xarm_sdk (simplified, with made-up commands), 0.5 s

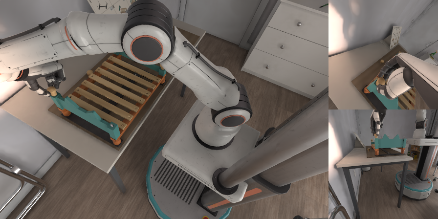R 683 247 990, 1 1 -100, 38 -93 -1, 23, tips 21 42 177, 34 87 178, 9 88 178, -14 58 85, -30 58 77. Base. Camera 81 421 1617, 24 -48 -84, -83 -55 8
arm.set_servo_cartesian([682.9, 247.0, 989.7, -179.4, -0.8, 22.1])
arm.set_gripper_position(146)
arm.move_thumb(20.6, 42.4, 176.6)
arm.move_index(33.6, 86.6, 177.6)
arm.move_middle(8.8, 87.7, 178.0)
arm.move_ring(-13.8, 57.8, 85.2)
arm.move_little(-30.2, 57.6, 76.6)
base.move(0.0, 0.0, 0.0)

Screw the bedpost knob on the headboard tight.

arm.set_servo_cartesian([684.1, 246.5, 989.7, -179.6, 0.1, -7.6])
arm.set_gripper_position(158)
arm.move_thumb(20.6, 41.5, 176.5)
arm.move_index(33.7, 87.7, 177.8)
arm.move_middle(8.8, 88.8, 178.0)
arm.move_ring(-13.7, 58.1, 85.6)
arm.move_little(-30.4, 58.1, 76.4)
base.move(0.0, -0.1, 0.0)
